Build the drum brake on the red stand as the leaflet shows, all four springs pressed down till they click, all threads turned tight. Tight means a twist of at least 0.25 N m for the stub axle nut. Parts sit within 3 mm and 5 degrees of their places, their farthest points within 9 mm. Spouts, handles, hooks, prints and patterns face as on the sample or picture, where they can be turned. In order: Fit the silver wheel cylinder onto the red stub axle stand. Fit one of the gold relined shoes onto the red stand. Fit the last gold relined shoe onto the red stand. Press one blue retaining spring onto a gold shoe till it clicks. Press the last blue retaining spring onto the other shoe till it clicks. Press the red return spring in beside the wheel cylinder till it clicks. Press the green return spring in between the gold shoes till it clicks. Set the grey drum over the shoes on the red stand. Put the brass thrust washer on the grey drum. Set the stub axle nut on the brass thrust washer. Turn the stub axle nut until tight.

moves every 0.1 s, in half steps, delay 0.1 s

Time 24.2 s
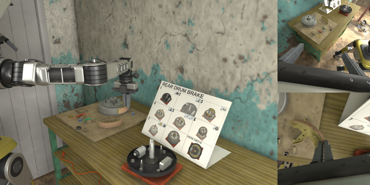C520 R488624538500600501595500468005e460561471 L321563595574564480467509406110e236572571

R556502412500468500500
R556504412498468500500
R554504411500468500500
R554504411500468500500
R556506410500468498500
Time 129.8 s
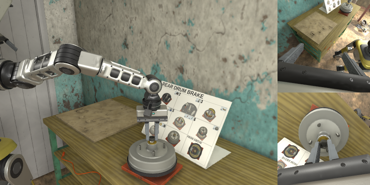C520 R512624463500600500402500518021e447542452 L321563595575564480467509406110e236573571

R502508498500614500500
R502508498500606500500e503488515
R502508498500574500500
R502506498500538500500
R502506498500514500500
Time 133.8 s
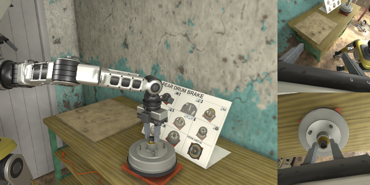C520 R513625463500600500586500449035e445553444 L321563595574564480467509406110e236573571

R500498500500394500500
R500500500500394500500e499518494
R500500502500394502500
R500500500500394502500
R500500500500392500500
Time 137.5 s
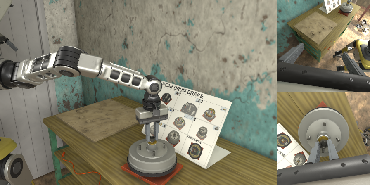C520 R512625463500600500401500484021e446543450 L321563595574564480467509406110e236573571

R500498498500612500500
R500498498500612500500
R500498498500612500500e504484517
R500498498500610500500
R500498498500602500500
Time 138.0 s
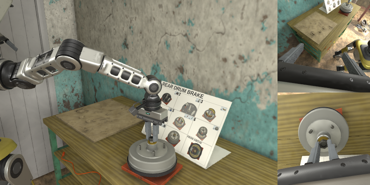C520 R512625463500600500437500577021e447539455 L321563595574564480467509406110e236573571

R500498498500564500500
R500498498500524500500
hold
hold
R500498498500498500514
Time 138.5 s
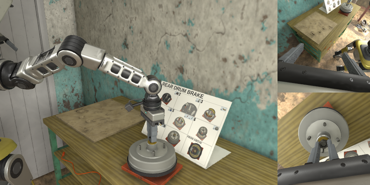C520 R512625463500600500462500593021e448538457 L321563595574564480467509406110e236573571

hold
hold
R500500502
R500500502500492500500
R500500502500456500500e499510487
R500500500500416500500
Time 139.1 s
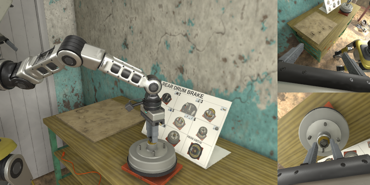C520 R513624463500600500456500590035e448538456 L321563595574564480467509406110e236573571

R500500498500396500500
R500500500500394500500
R500500500500394500500e496520481
R500500500500394500500
R500500500500394500500
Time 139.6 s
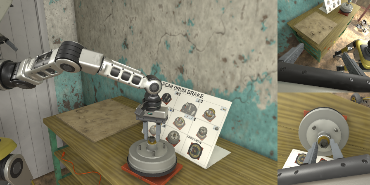C520 R512624463500600500401500514035e446543451 L321563595574564480467509406110e236573571

R500500500500392500500
R500500500500392500500e495518485
R500500500500394500500
R500502500500394500500
R500502500500394500500
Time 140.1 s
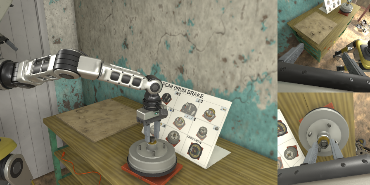C520 R512624463500600500435500424035e446547448 L321563595574564480467509406110e236573571

R500500500500394500500e493520486
R500500500500394498500
R500500500500392500500
R500500500500392500500
R500500502500394500500
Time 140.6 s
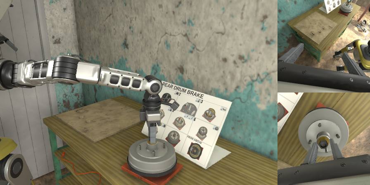C520 R512624463500600500530500405035e445551445 L321563595574564480467509406110e236573571

R500500500500394500500e497514493
R500500500500394500500
R500500500500394500500
R500500500500392500500e499512496
R500500500500392500500
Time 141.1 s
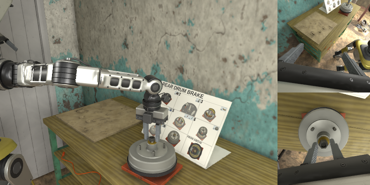C520 R512624463500600500596500474035e444554444 L321563595574564480467509406110e236573571

R500500500500394500500
R500500500500394500500e499512496
R500502500500394500500
R500502500500400500500
R500500500500438502500
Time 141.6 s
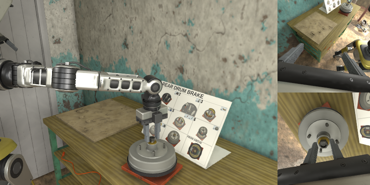C520 R513625463500600500574500567035e444557443 L321563595574564480467509406110e236573571

R500500500500478500500
R500500500
R500500500500500500465
R500500500
R500500500
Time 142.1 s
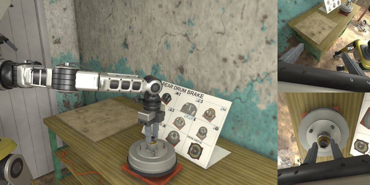C520 R512625463500600500560500580022e444557443 L321563595574564480467509406110e236573571

hold
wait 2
R500500500500548500500e502502500
R500500500500594500500
R500500500500610500500
R500500500500610500500e502492502
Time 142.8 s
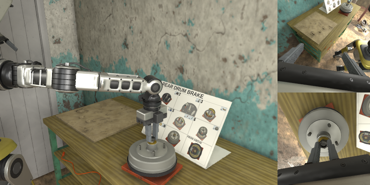C520 R512625463500600500589500546021e444556443 L321563595574564480467509406110e236573571

R500500500500610500500
R500500500500612500500
R502500500500612500500
R502500500500610500500e503494505
R502500500500610500500
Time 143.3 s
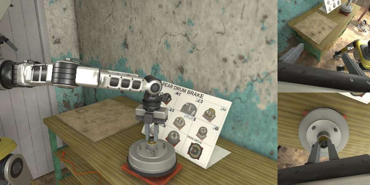C520 R512625463500600500584500446021e445553444 L321563595574564480467509406110e236573571

R502500500500612500500
R502498500500612500500
R502498500500612500500e503488507
R502498498500610500500
R502498498500610500500
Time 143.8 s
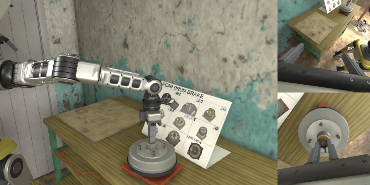C520 R512625463500600500495500400021e445549446 L321563595574564480467509406110e236573571

R502498498500612500500
R502498498500612500500e502488509
R502498498500612500500
R502498498500612500500
R502498498500610500500
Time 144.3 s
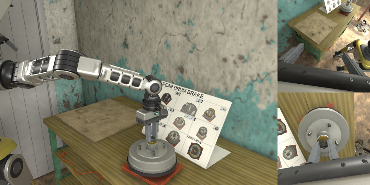C520 R512625463500600500411500454021e446545449 L321563595574564480467509406110e236573571

R502498498500610500500e504488511
R500498498500612500500
R500498498500612500500
R500498498500612500500
R500498498500608500500e504484517
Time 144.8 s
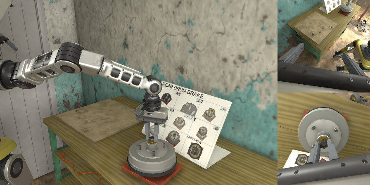C520 R512625463500600500416500554021e447540454 L322563595574564480467509406110e236573571

R500498498500588500500
R500498498500564500500
R500498498500536500500
hold
hold
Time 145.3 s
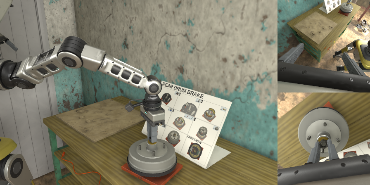C520 R512625463500600500462500593021e448538456 L321563595574564480467509406110e236573571

R500498498500498500514
hold
hold
hold
R500500502500492500500
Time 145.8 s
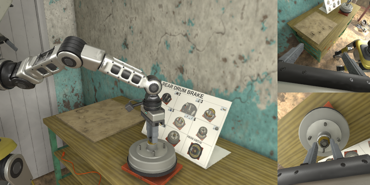C520 R513625463500600500462500593035e448538456 L321563595574564480467509406110e236573571

R500500502500456500500
R500500500500416500500e494516480
R500500500500396500500
R500500500500394500500
R500500500500394500500
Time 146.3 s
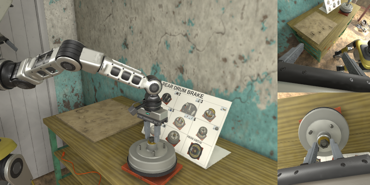C520 R513625463500600500415500552035e447542452 L321563595574564480467509406110e236573571

R500500500500394500500e494518482
R500500500500394500500
R498500500500394500500
R500500500500392500500
R500500500500392500500e497518487
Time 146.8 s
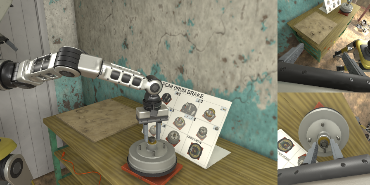C520 R512625463500600500410500456035e446546449 L321563595574564480467509406110e236573571

R500500500500394500500
R500500500500394500500
R500500500500394500500
R500500500500394500500e496518489
R500500500500394500500
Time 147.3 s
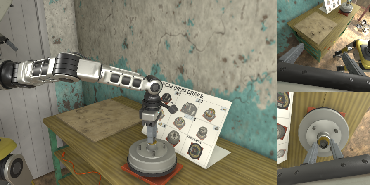C520 R512625463500600500489500401035e445550446 L321563595574564480467509406110e236573571

R500502500502394500500
R500502500500392500500
R500500500500392500500e497514493
R500500502500394500500
R500500500500394500500
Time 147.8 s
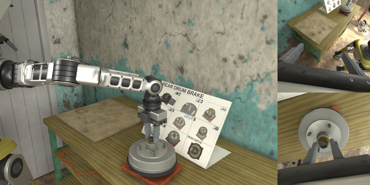C520 R512625463500600500578500438035e445554444 L321563595574564480467509406110e236573571

R500500500500394500500
R500500500502394500500e497518493
R500500500502392500500
R500500500500392500500
R500500500498394500500
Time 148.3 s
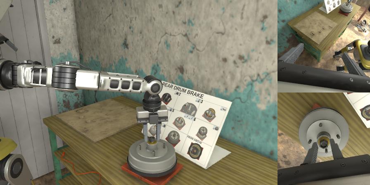C520 R512625463500600500594500533035e444557443 L321563595574564480467509406110e236573571

R500500500500402500500
R500502500500438500500
R500502500500478500500
R500500500e500510498
R500500500500500500493e500508498
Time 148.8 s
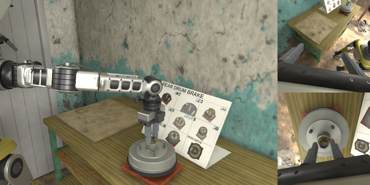C520 R512625463500600500561500579035e444558443 L321563595574564480467509406110e236573571

hold
R500500500500500500493
hold
R500500500500500500493
hold
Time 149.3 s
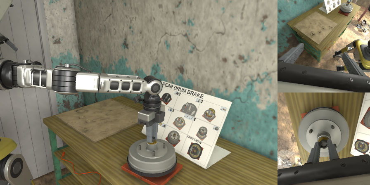C520 R512625463500600500561500579022e444558442 L321563595574564480467509406110e236573571

R500500500500500500493
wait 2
R500500500500546500500
R500500500500594500500
R500500500500610500500
R500500500500610500500e502494502
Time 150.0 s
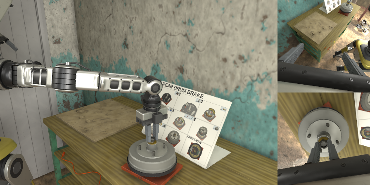C520 R512625463500600500593500536022e444556443 L321563595574564480467509406110e236573571

R500498500500612500500
R500498500500612500500
R502498500500610500500
R502498500500610500500e501492504
R502498500500612500500
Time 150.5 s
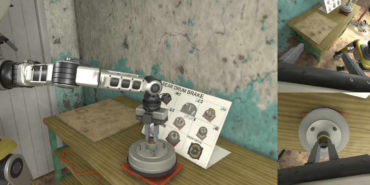C520 R512625463500600500578500437022e445553444 L321563595574564480467509406110e236573571

R502498500500612500500
R502498500500612500500
R502498500500612500500e505490507
R502498498500610500500
R502498498500610500500
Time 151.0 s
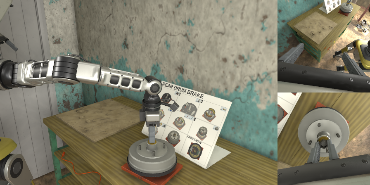C520 R512625463500600500485500401022e445550446 L321563595574564480467509406110e236573571

R502498498500612500500e502486509
R502498498500612500500
R502498498500612500500
R502498498500612500500e502486511
R502498498500610500500
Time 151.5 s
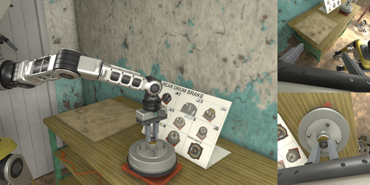C520 R512625463500600500407500464022e446546449 L321563595574564480467509406110e236573571

R502498498500610500500
R500498498500612500500e503484513
R500498498500612500500
R500496498500612500500
R500496498500608500500e505484515
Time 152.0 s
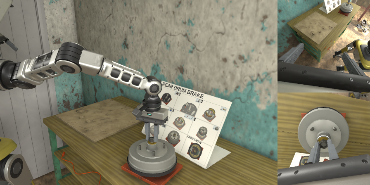C520 R512625463500600500422500563022e447541453 L322563595574564480467509406110e236573571

R500496498500588500500
R500496498500562500500
R500496498500532500500
R500496498500510500500
hold
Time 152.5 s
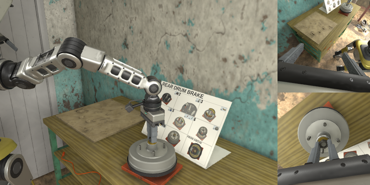C520 R512625463500600500461500592022e448539456 L322563595574564480467509406110e236573571

hold
R500496498500500500514
hold
hold
hold
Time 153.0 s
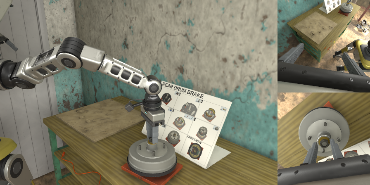C520 R513625463500600500462500592036e448539455 L321563595574564480467509406110e236573571

R500502502500474500500
R500502502500432500500
R500500500500404500500e496518481
R500500500500396500500
R500500500500394500500
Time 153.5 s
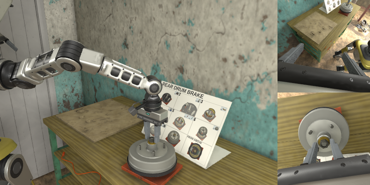C520 R513625463500600500415500552036e447542452 L321563595574564480467509406110e236573571

R498500500498392500500
R500500500500392500500e496520483
R500500500500394500500
R500502500500394500500
R500500500500394500500
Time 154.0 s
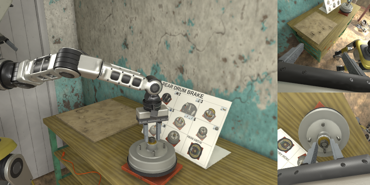C520 R512625463500600500411500455036e446546449 L321563595574564480467509406110e236573571

R500500500500394500500e497520487
R500500500500394500500
R500500500500394500500
R500500500500394500500
R500500500500392500500
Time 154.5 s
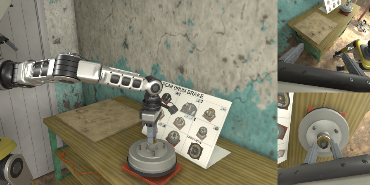C520 R512625463500600500489500401036e445550446 L321563595574564480467509406110e236573571

R500500500500392500500e496516491
R500500500500394500500
R500500500500394500500
R500500500500394500500
R500500500502394500500e497516493
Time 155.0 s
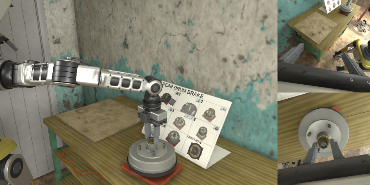C520 R512625463500600500578500438036e445553444 L321563595574564480467509406110e236573571

R500500500502392500500
R500500500500392500500
R500500500498394500500
R500502500500394500500e499514496
R500502500500394500500
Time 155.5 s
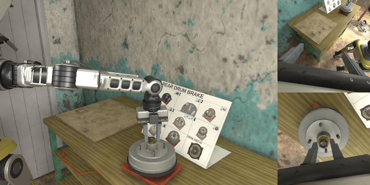C520 R512625463500600500594500533036e444557443 L321563595574564480467509406110e236573571

R500500500500394500500
R500500500500416500500
R500500500500460500500
R500500500500490500500
R500500500
